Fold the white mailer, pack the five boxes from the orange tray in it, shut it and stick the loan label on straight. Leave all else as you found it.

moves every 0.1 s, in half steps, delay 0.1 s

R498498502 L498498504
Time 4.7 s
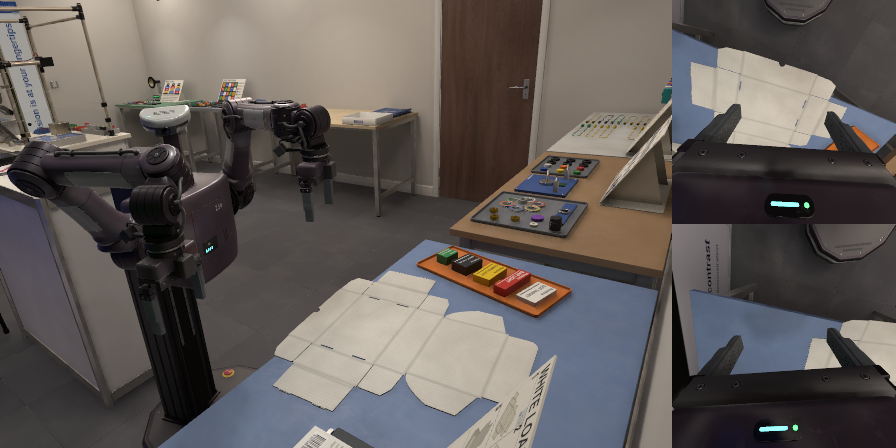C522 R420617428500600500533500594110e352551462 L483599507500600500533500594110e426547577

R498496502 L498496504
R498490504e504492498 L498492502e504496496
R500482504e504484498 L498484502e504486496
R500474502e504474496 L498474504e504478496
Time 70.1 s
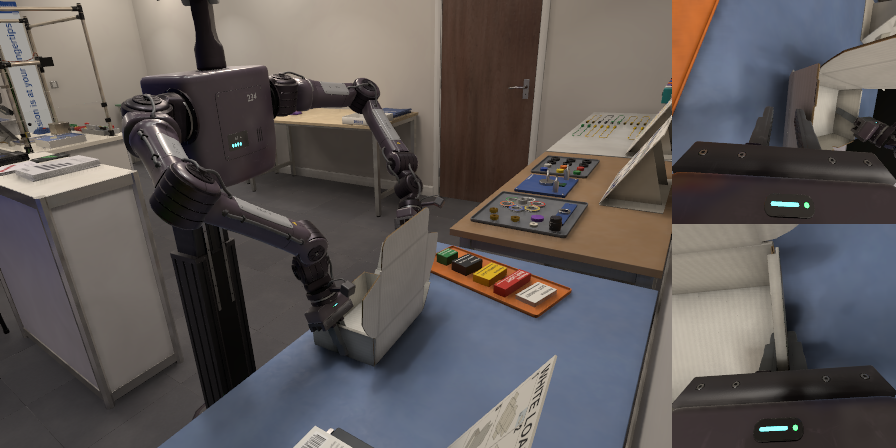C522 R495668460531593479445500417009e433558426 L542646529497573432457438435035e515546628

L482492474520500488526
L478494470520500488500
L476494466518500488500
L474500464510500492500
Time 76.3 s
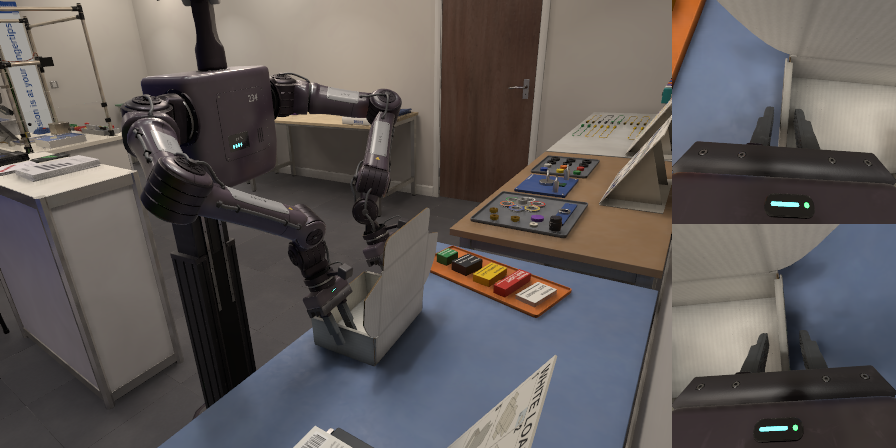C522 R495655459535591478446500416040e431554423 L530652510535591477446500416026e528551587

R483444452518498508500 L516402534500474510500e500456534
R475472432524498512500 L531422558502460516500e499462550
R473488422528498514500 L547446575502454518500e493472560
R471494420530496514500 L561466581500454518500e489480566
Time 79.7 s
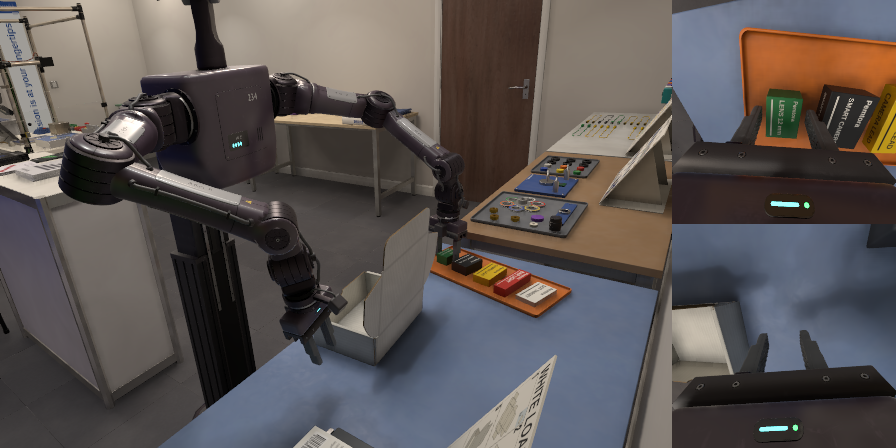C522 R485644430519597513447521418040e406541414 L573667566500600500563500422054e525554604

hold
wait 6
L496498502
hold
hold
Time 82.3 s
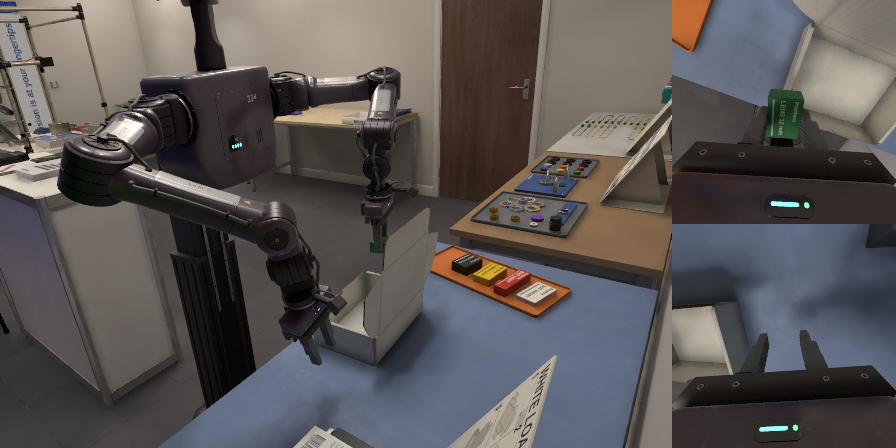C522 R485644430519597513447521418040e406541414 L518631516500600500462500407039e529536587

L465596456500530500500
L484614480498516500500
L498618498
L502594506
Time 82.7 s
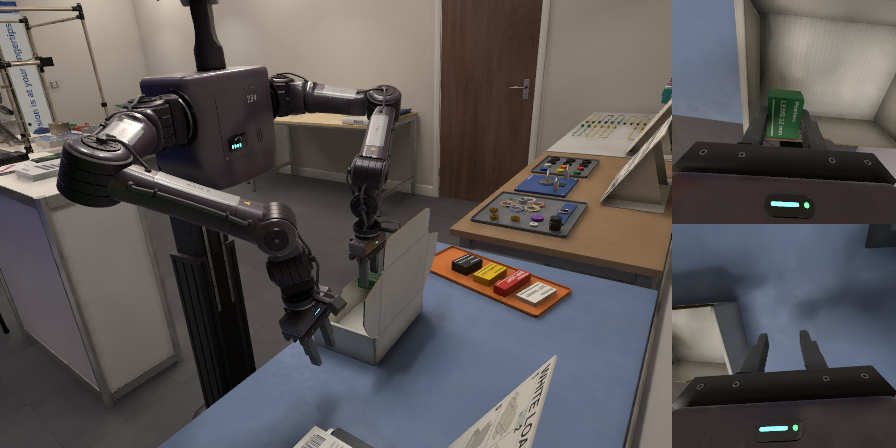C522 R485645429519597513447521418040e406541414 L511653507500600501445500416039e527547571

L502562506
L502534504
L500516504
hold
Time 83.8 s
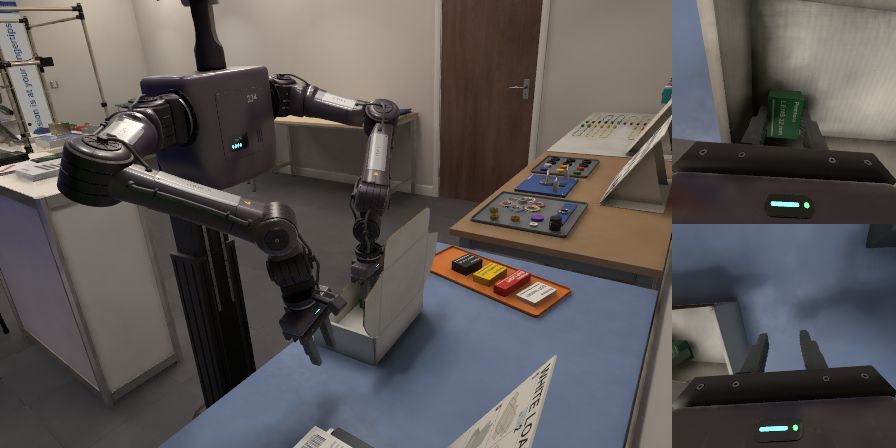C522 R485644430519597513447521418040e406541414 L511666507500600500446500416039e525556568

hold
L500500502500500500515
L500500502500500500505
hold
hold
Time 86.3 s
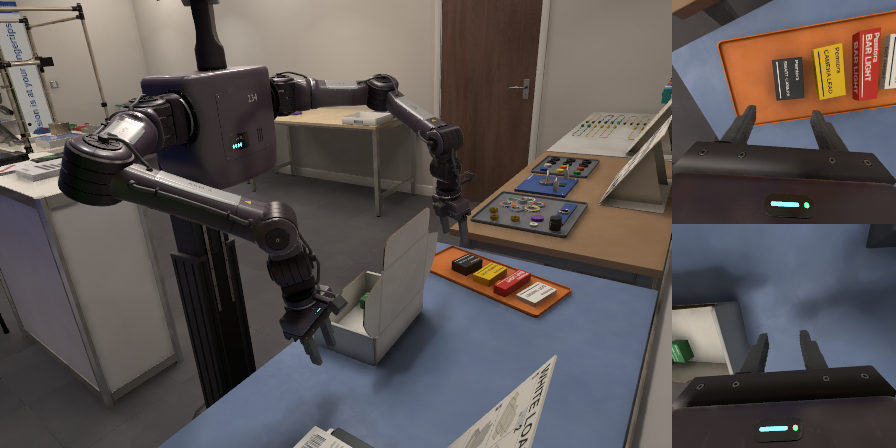C522 R485644430519597513447521418040e406541414 L578642550517598511546501411071e528541599

L536546512500478494500
L512520504
hold
hold
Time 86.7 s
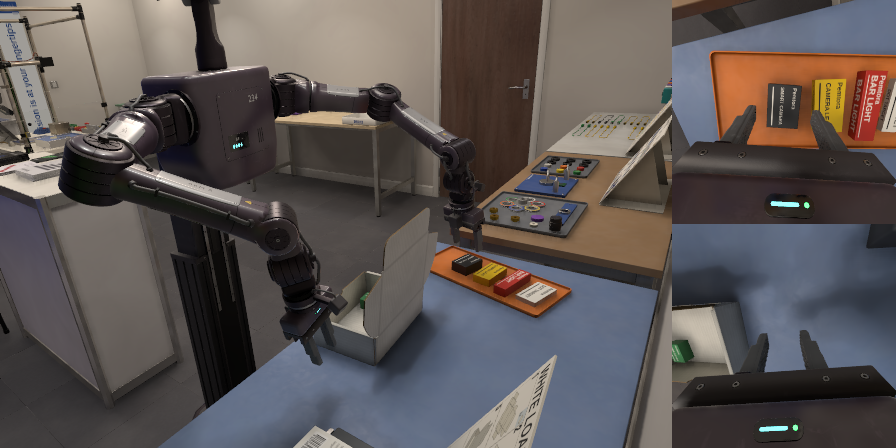C522 R485644430519597513447521418040e406541414 L586650553518597513558500418071e528547592

hold
hold
hold
L496500498
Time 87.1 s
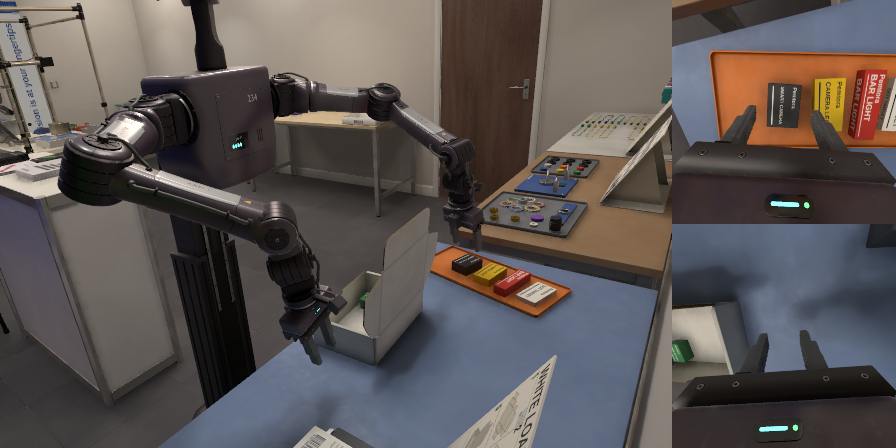C522 R485644430519597513447521418040e406541414 L585650553519597513558500418071e528547592

L496500498
hold
hold
L498524502500498500500
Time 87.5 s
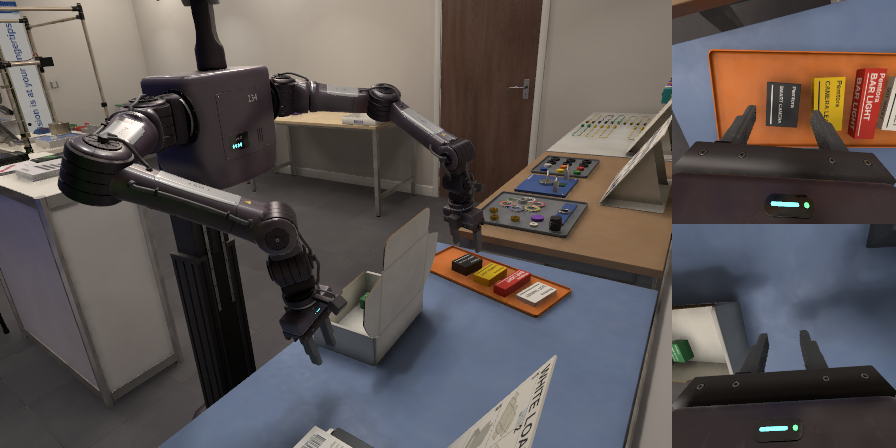C522 R485644430519597513447521418040e406541414 L585650552519597513558500418071e528547592

L498550502
L498558502
L498552502
L496540502
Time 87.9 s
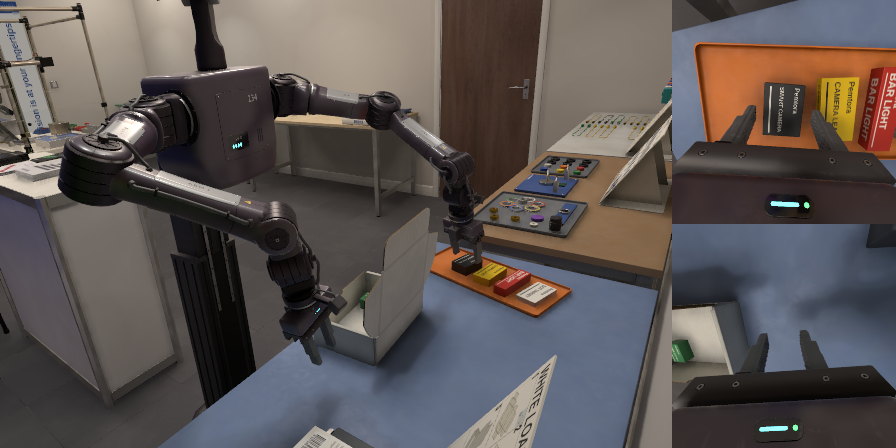C522 R485644430519597513447521418040e406541414 L585661552518597514558500419071e527553588

L496526502
L498512500
hold
hold
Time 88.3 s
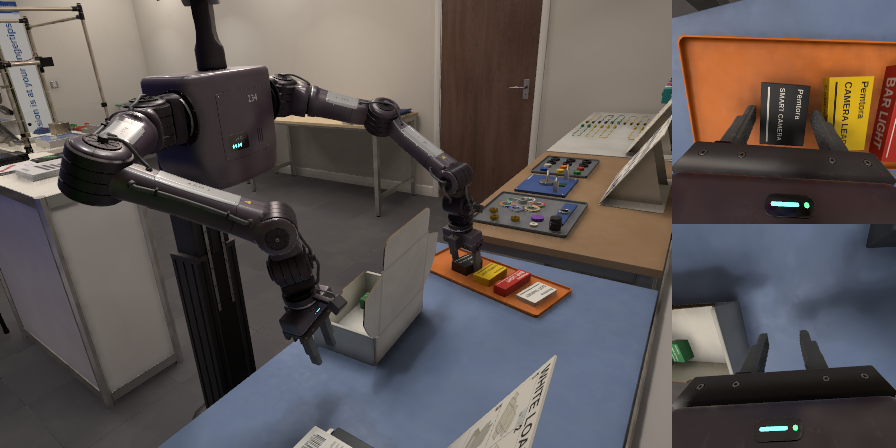C522 R485644430519597513447521418040e406541414 L585666552518597513558500419071e526557585

L498498502498500500474
hold
L496498502500500500500
hold
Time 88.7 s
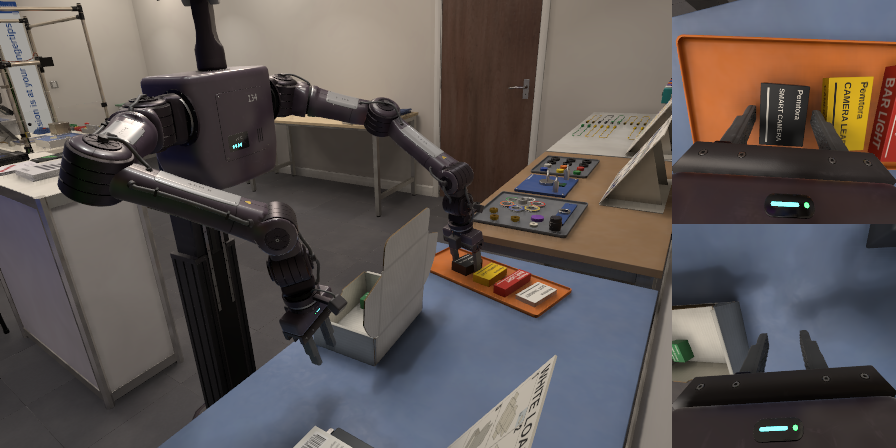C522 R485644430519597513447521418040e406541414 L585667552518598513558500419071e526557585

hold
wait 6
L498496502
hold
L498496504
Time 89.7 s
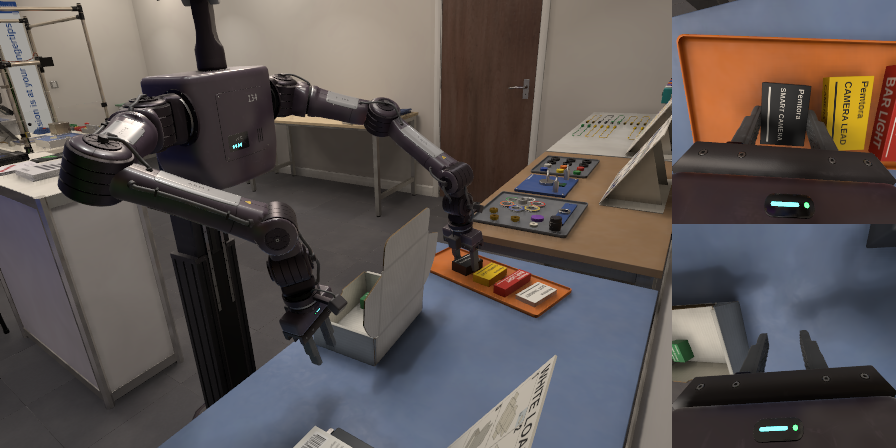C522 R485644430519597513447521418040e406541414 L585666552518597513558500419055e526557585

hold
hold
hold
L494442500500504500500
L486388496500510500500e511430546
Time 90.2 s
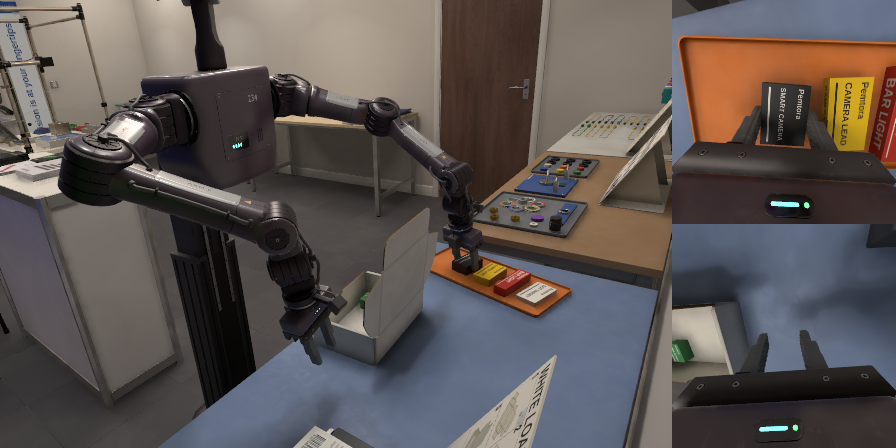C522 R485644430519597513447521418040e406541414 L585666552518597513558500419055e526557586

L456382483498526500500
L422402469498540500500
L406418459498546500500
L399432451500548500500
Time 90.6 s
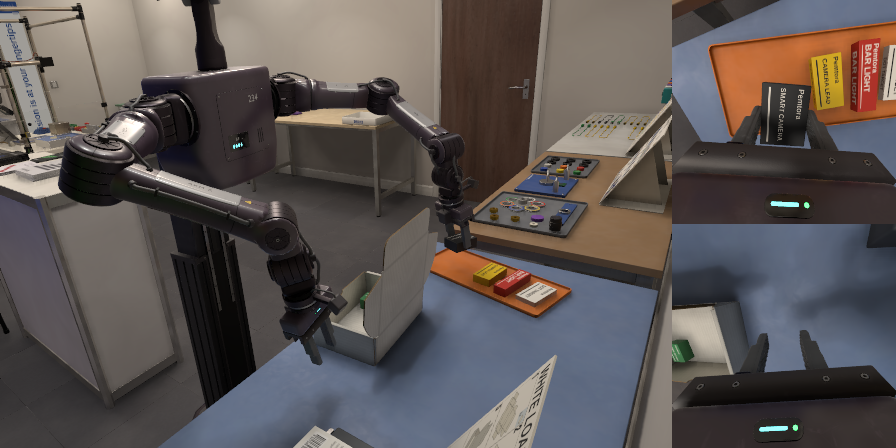C522 R485644430519597513447521418040e406541414 L576644548521597508542498409055e527542600

L395444443500548500500
L395454437500546500500e504480490
L393464433502546500500e508482468
L395470425502548500500e511488452
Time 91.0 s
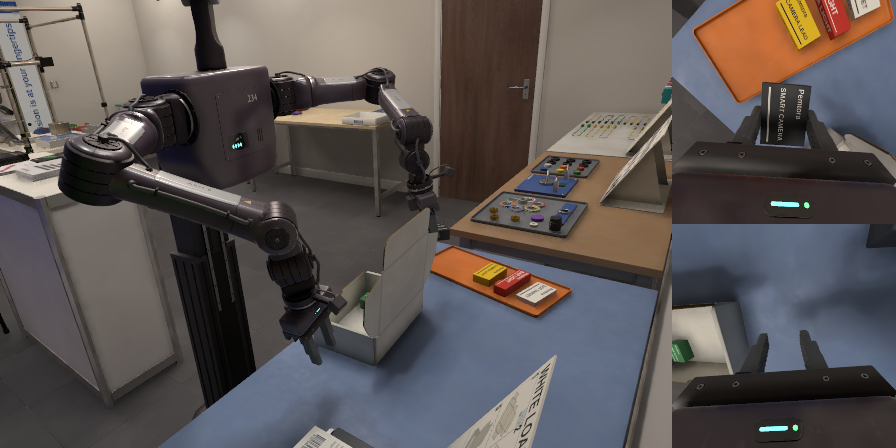C522 R485644430519597513447521418040e406541414 L554631536523597499507498400055e527536604

L403482413500548500500e513494432
L413498403500546500500e511500414
L429520395502544500500e507512396
L449540395500540500500e501522396
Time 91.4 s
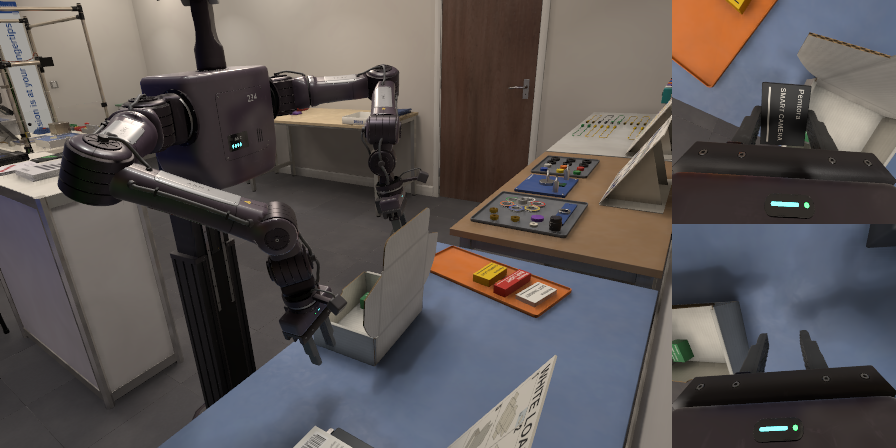C522 R485644430519597513447521418040e406541414 L533627517522597492471499404055e529535590

L471572418500532500500
L487596446500526500500
L494614476498514500500
L500618498498504500500
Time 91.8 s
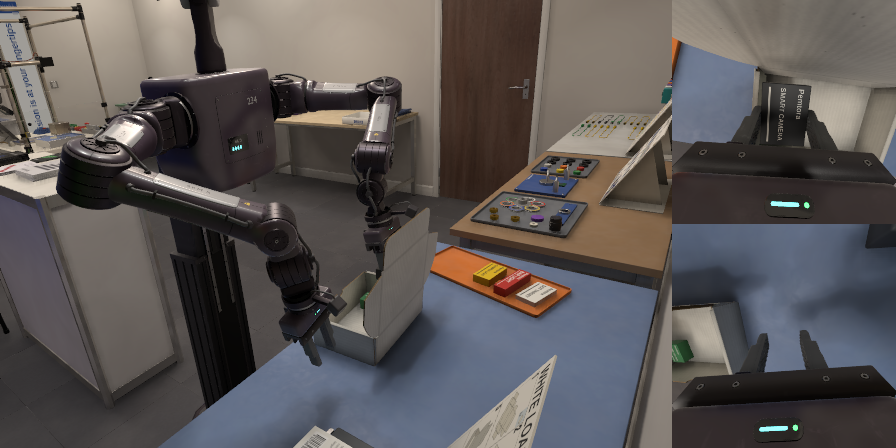C522 R485645429519597513447521418040e406542414 L525643497519598489447500415055e528543571

L502596506
L502564506
L502534506e490516486
L500514504
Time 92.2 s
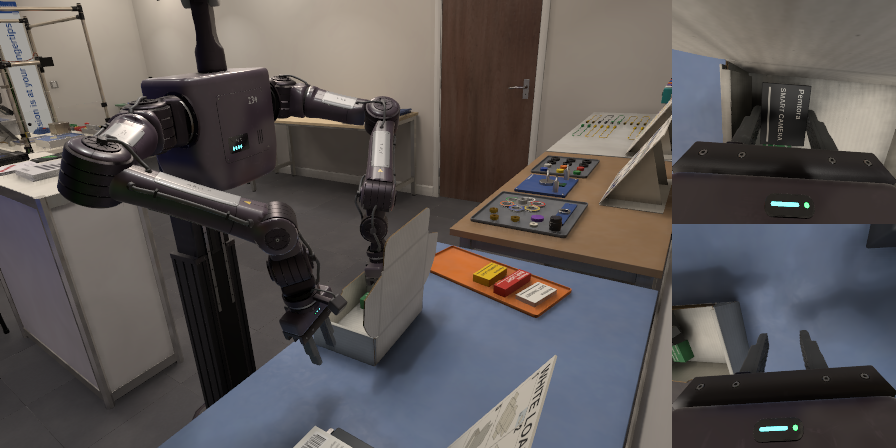C522 R485644430519597513447521418040e406542414 L525664497518598488445500416055e525555567

hold
hold
hold
hold
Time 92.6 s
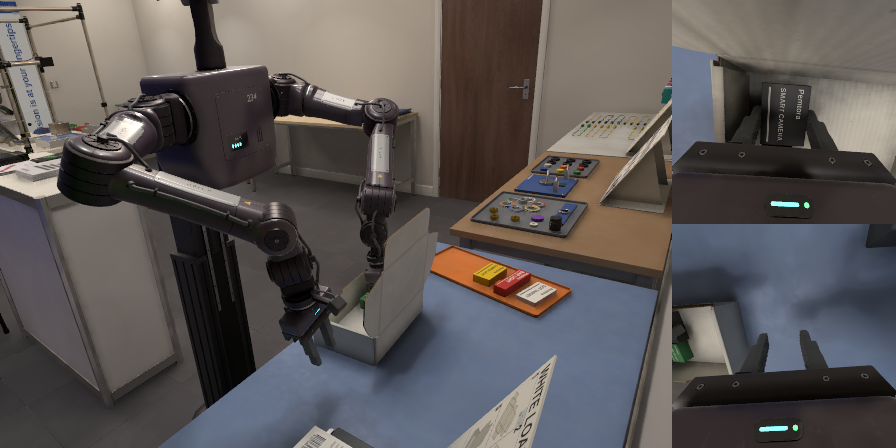C522 R485645430519597513447521418040e406541414 L525666497519597487446500416055e524555566

hold
hold
L500498504
L502498504
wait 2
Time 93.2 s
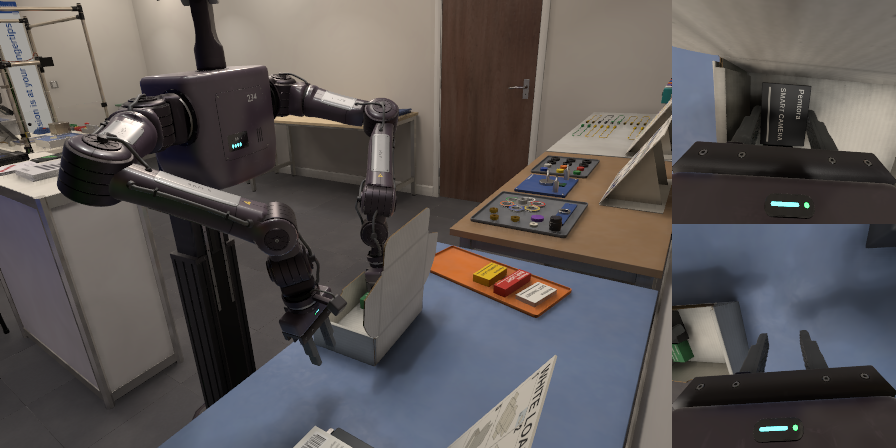C522 R485644430519597513447521418040e406541414 L525666497519597488446500416055e524555566

hold
L498498502500500500515
L498498502500500500505
hold
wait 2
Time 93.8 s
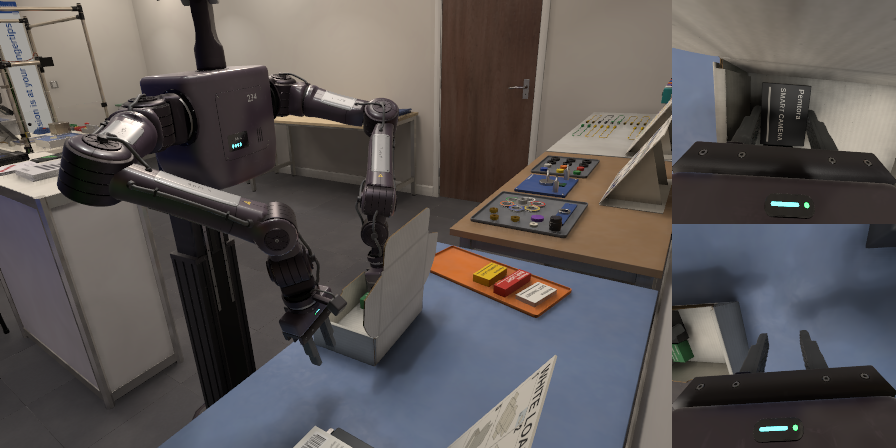C522 R485644430519597513447521418040e406541414 L526666497519597488446500416055e524555566

hold
hold
L500500504
L500470504
L498416504
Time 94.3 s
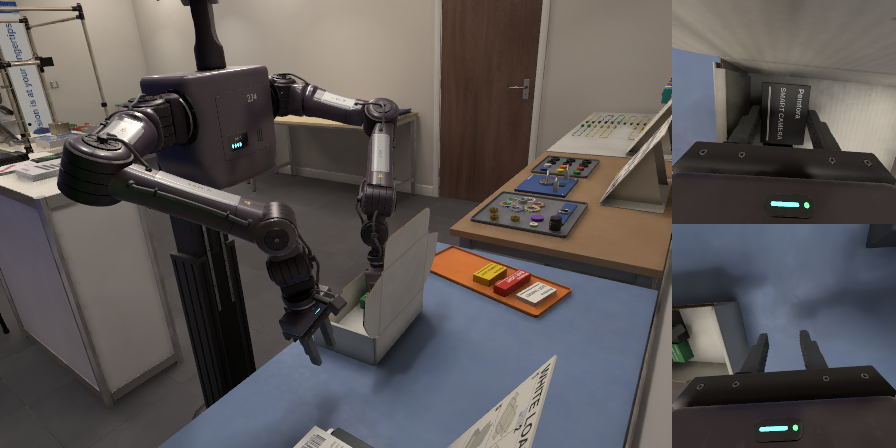C522 R485644430519597513447521418040e406541414 L526666497519597488446500416060e524555566

L500382510498494498500
L502378522496484494500
L507396550496472492507
L513422586494458492500e509460570
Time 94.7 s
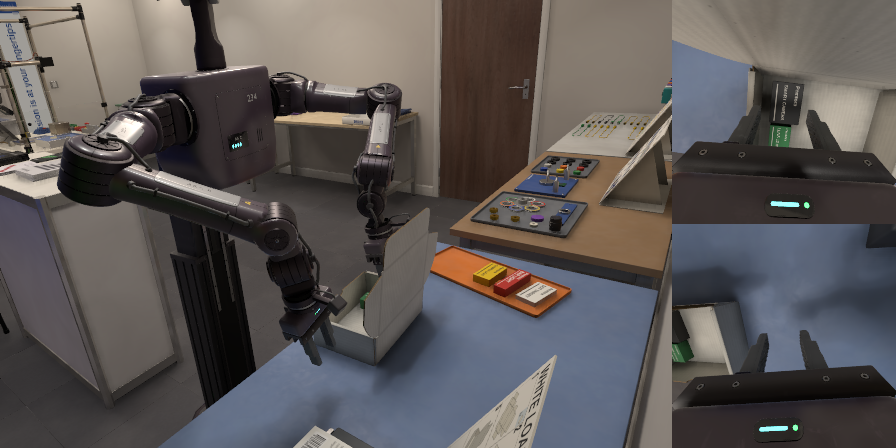C522 R485645430519597513447521418040e406541414 L526644499522597487450499413060e528544573

L521448612494450494500e503470586
L529466624494446496500
L537476626496446500500
L545482625498446504500
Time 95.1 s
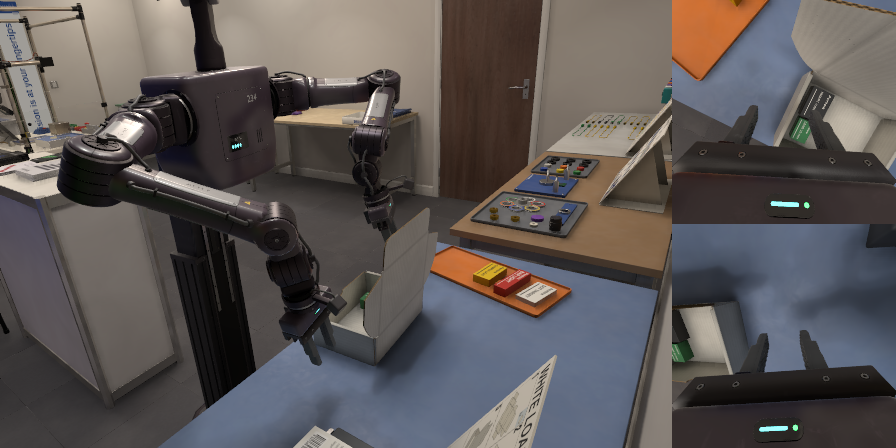C522 R485644430519597513447521418040e406541414 L530631521530595492484496401067e529537593

L551490621498446506500
L553498617500448506500e471494584
L555504617500448506500
L555512615500448506500
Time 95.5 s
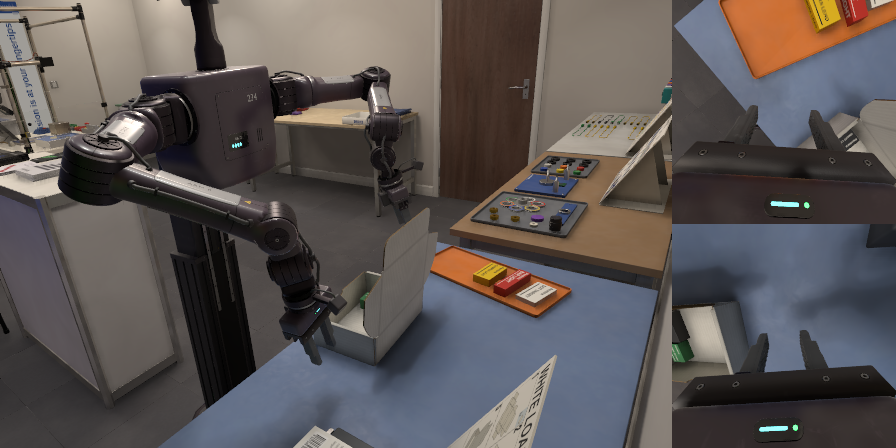C522 R485644430519597513447521418040e406540414 L542629548528596502525495403067e523536615

L553524615502448506500
L551532613502448506500
L545542611502450506500
L539552608502450504500
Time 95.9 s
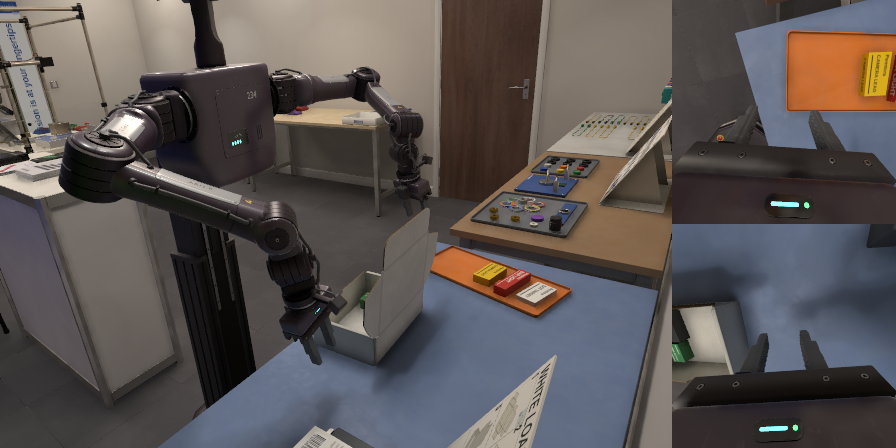C522 R485644430519597513447521418040e407540414 L554634573520597512561497421067e515537628

L531560592502452502500
L521564568500458500500
L512550540500470500500
L502522516
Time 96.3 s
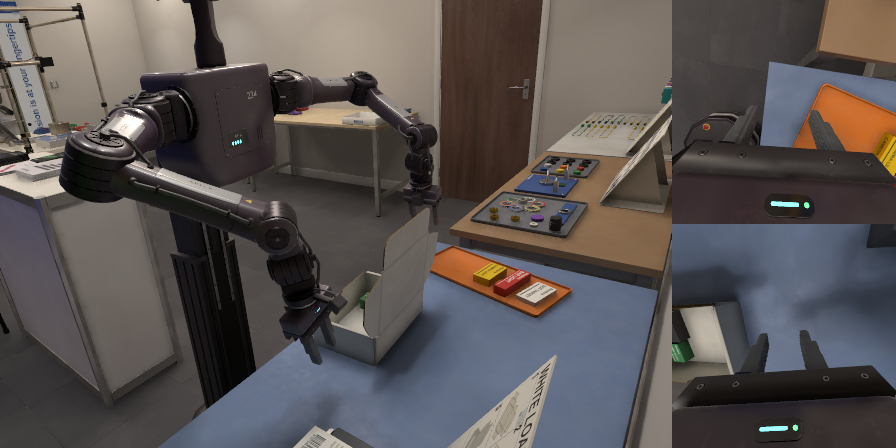C522 R485644430519597513447521418040e407540414 L561647593511598519585500448067e514541630

L498502502
hold
hold
hold
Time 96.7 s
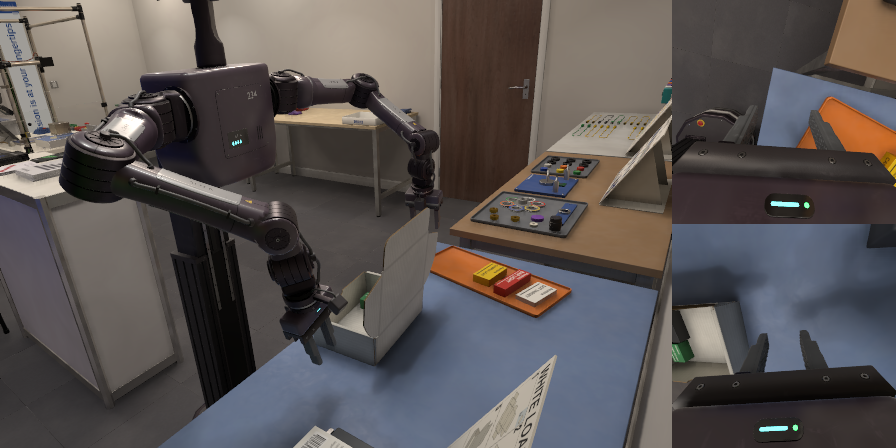C522 R485644430519597513447521418040e407540414 L562650596510598519588500453067e514542629

hold
L498498498
L496498496
L496498498
hold
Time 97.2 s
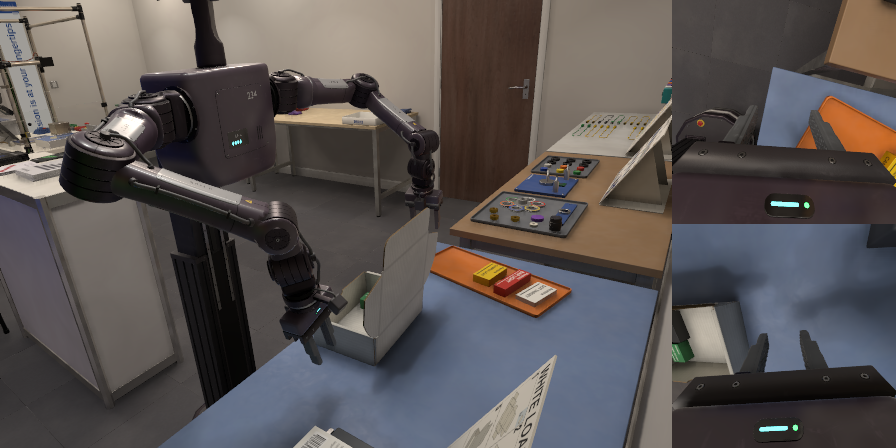C522 R485644430519597513447521418040e407540414 L562650595510598519588500453067e514542629

hold
B502501496
B509505483
B517510466
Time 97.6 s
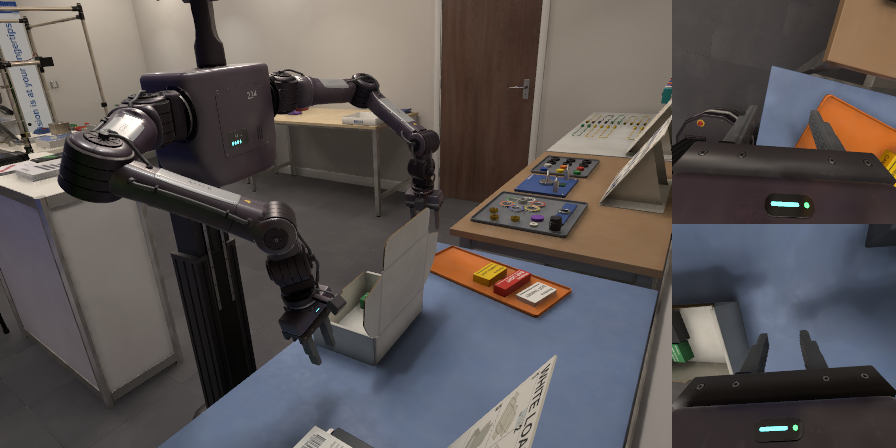C522 R484644429519597512446521418040e407540414 L563650594511598519588500452067e515542629

B525514452
B531517442
B534518437
B534517437
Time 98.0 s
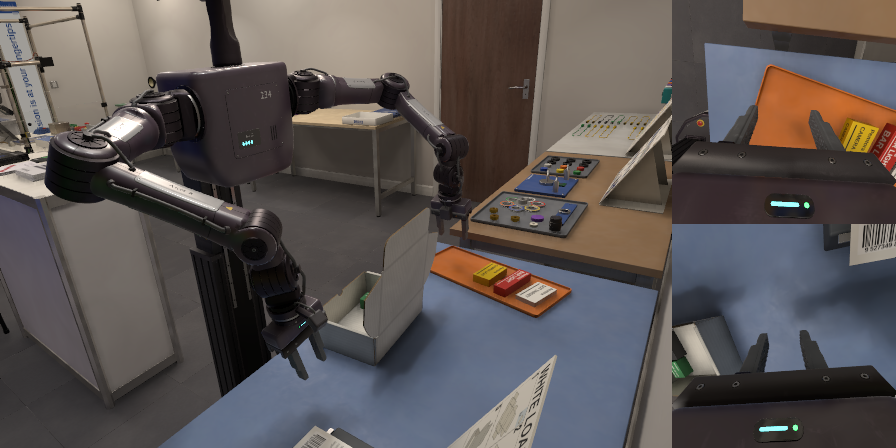C522 R479645418520597509434521428040e401540415 L582651568513598517579500439067e537542612

B530515443
B523512454
L492494502500500498500 B515509469
B507504487
